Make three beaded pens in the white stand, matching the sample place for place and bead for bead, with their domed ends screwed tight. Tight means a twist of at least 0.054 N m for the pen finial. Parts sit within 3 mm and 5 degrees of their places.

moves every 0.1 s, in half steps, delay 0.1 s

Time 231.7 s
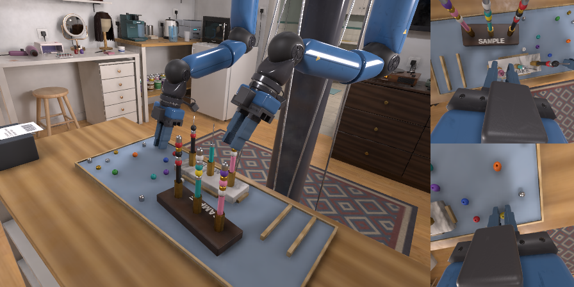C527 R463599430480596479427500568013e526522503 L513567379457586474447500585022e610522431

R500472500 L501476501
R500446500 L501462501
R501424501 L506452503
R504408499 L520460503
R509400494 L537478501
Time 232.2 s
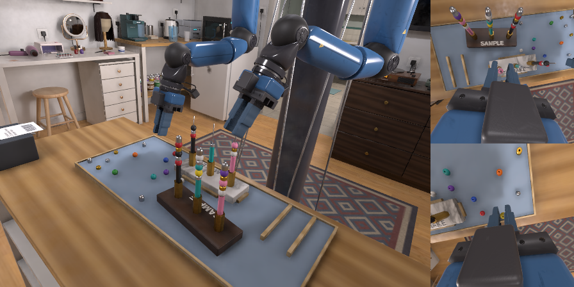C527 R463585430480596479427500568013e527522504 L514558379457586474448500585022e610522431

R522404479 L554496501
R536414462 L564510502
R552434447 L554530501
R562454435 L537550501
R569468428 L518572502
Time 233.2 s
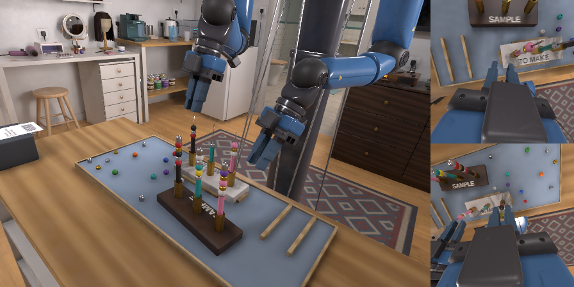C527 R491556400479595479427500569013e519522490 L529580379457587474447500585022e621520439

R549486453
R534490467 L501502501
R522502482
R509514494
R503518500
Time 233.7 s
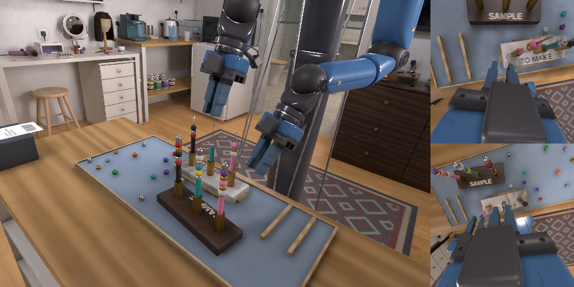C527 R501554389480596479427500569013e519521479 L529583379457586474447500585022e621520439

R501514501
R501508501
hold
hold
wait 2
R503504503
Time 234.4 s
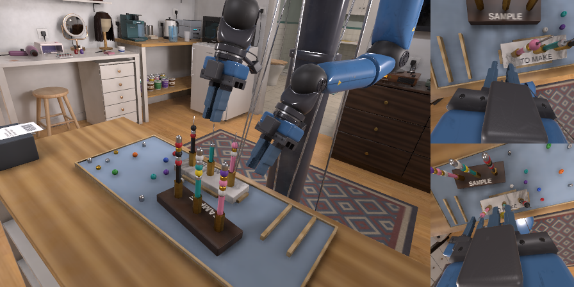C527 R501557389480596479427500568013e519521480 L529582379457586474447500585022e621520439

R503506503
R501508501
R500508500
R499508501
R499506501
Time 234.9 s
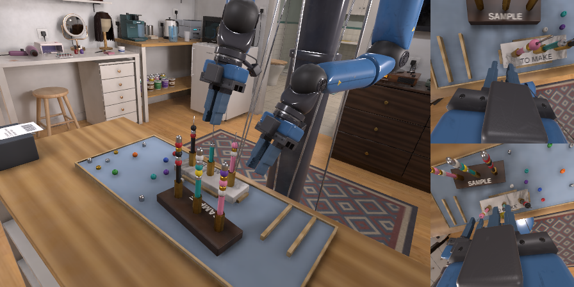C527 R501559389480596478427500568013e519521480 L529582379457586474447500585022e621520439

R501504501
hold
hold
hold
R501512501
R501526501
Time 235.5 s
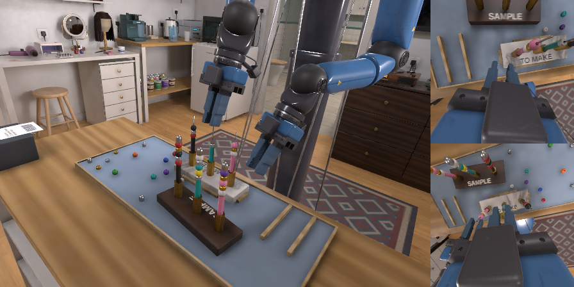C527 R501559389480596479427500568013e519521480 L529582379457586474447500585022e621520439

R501540501
R503550503
R501542504
R500526503500500500509
R501510501
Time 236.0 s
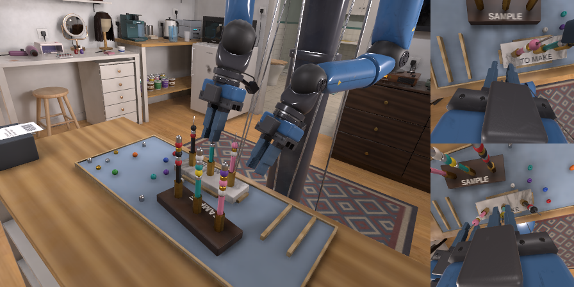C527 R501570389480596479427500569013e519521482 L529582379457586474447500585022e621520439

hold
hold
hold
hold
R501498501
R501488501
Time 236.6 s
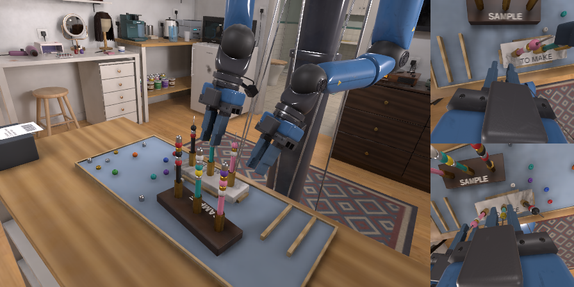C527 R501571389480596479427500569022e519521482 L529582379457586474447500585022e621520439

R501474501
R501454501
R501438501500498500500
R501434501503490500500
R501440501506480500496 L501498501
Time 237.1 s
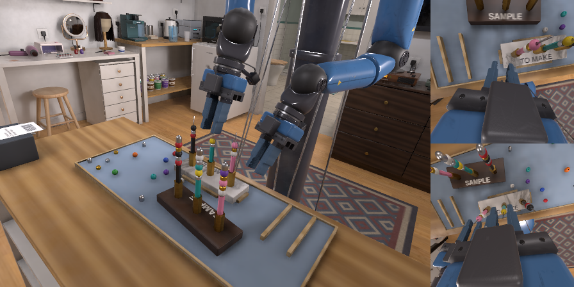C527 R501562389480596478427500568022e519521481 L529582379457586474447500585022e621520439

R500450500507474499500 L501488501
R494462503509470497500 L501474501500500497500
R483484508507472499500 L501452501501498496500
R470504512506476500500 L500430503503498497500
R453524520507476499500 L497414503503498497500
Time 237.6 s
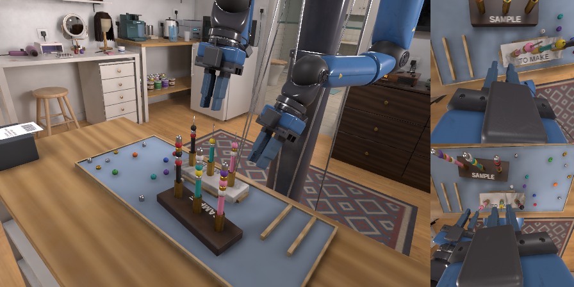C527 R500550390486597480413497548018e518520477 L529576379459587474447500585022e621520439

R437538527507476499500 L494408503501496496500
R430546531508474500500 L480418505503496494500
R427548531508472500500 L465438506504496496500
R425548531506472500500 L443466508504496496500
R423548533506472500500 L423492510504498493500
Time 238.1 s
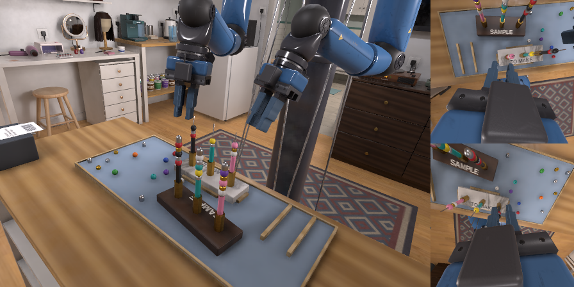C527 R482560396492599485403496525018e514521479 L525554380462589475444500583022e615521434

R424548534508472500500 L413514514503498494500
R425548531508470500500 L409530515504496496500
R425546531508470500500 L408536514504496496500
R424546534507472499500 L409534515503498497500
R426548533506472500500 L409534515503498497500
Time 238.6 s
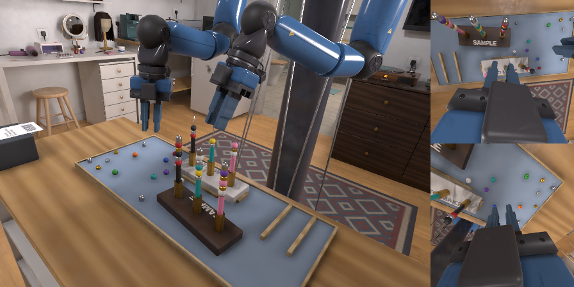C527 R461574405497599491400496497018e508520478 L501559383468592477441500581022e594522424

R426548533507472502500 L409536515503498497500
R426546533508472500500 L411540514503498497500
R430544531508472500500 L415544513503498497500
R442542526506476500500 L428552512503496497500
R456536520504480501500 L443558510503496497500
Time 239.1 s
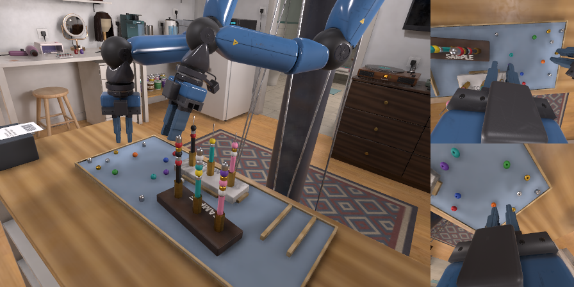C527 R440588414500600497405499470018e497516472 L475570386472594479440500580022e570516419

R476528512504486501500 L462562506503498497500
R494520506501492501500 L476564504503498497500
L490564504503498497500
L499558501
L503542500503500500500
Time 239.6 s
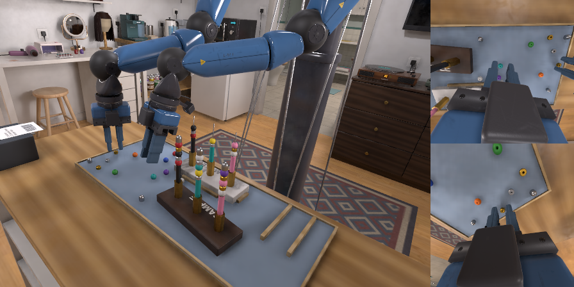C527 R434595416500600500409500459018e491513470 L465587388477595481437501578022e554507417

L503526500
R501500501
L504502501
hold
hold
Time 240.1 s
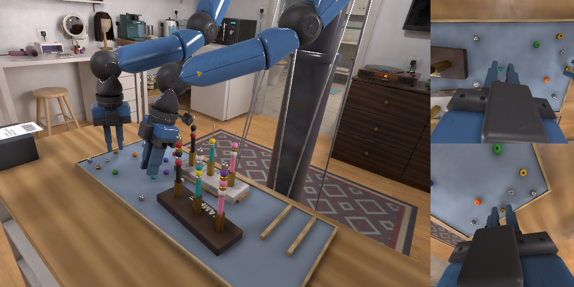C527 R434595416500600500409500459018e491513470 L464594388477596482437500578022e550504415

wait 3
L503498503
hold
hold
L504498501
hold
hold
L503508500
L504518501
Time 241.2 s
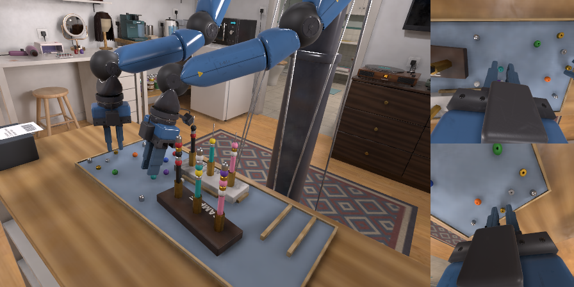C527 R434595416500600499409500459018e491513470 L465594388477596482437500578022e550504416

L504520501
L501516501
L504510501
hold
hold
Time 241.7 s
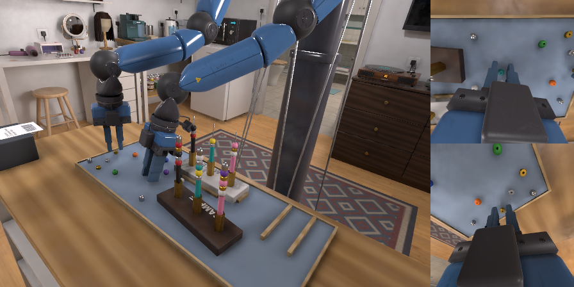C527 R434595416500600500409500459018e491513470 L465599388477596482437500578022e546501414

L504496501500500500490
hold
hold
hold
hold
hold
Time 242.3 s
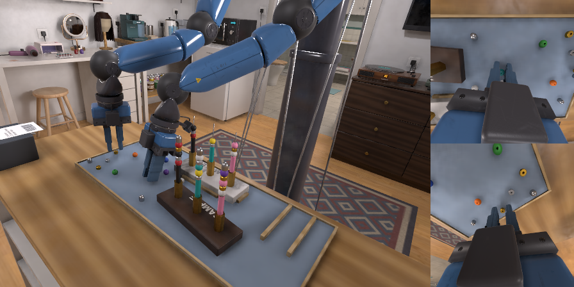C527 R434595416500600499409500459018e491513470 L465599388477596482437500578014e546501414

L504496501500500500497
hold
L503490503
L503480503
L511464503497502500500
L520446503497504500500
L528436503499504499500
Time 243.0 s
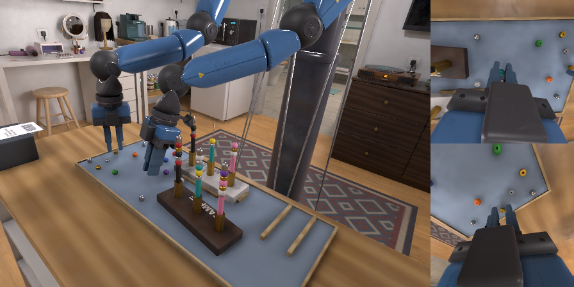C527 R434595416500600500409500459018e491513470 L466593388477596481438501578014e551505416

L545432504499504499500
L559432504499506499500
L569430505499506499500
L572428505499506499500
L573428504499506499500
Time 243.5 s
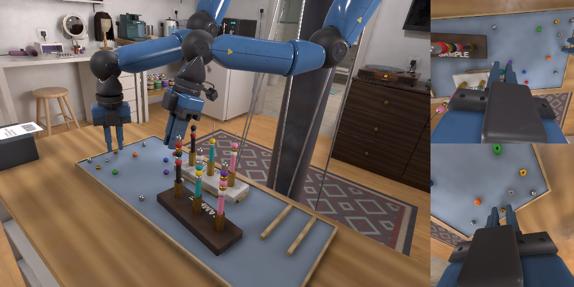C527 R434595416500600499409500459018e491513470 L480574389477595481442502581014e571516419

L573428504499504499500
L568436504499504499500
L559444504497504497500
L545458504499504496500
L531472503
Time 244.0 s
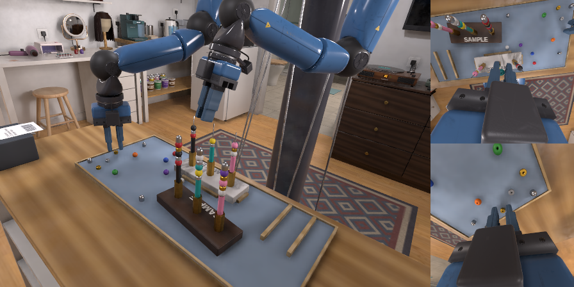C527 R434595416500600499409500459018e491513470 L498556390477595481446504584014e586521423

L517492503500502500500
L507510502500502500500
L503516500
L501514501
L503510503
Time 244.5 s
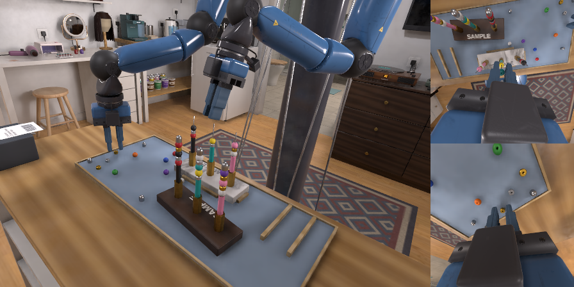C527 R434595416500600499409500459018e491513470 L501556390477596482447504585014e589521423

hold
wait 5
L499500501
hold
hold
hold
